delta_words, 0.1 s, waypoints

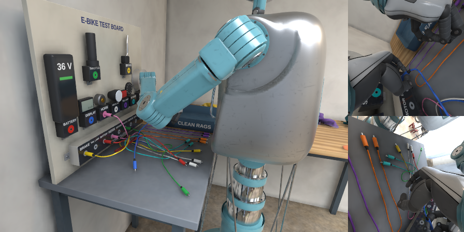R -1 339 973, -39 91 13, 10 18 -98, 12, tips 17 28 106, 18 66 108, 6 43 74. L -117 306 980, -27 96 8, -28 0 -96, 0, tips 18 -36 105, 19 -57 107, 6 -45 62. Base. Camera 429, 1 30 95, 100 -4 0

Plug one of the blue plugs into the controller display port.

R right 1 away 1 tipaway 0 open 1t500500500i500500500m501500500 L left 22 down 36 away 15 tipaway 0t503480488i505520484m500500500 B500500500
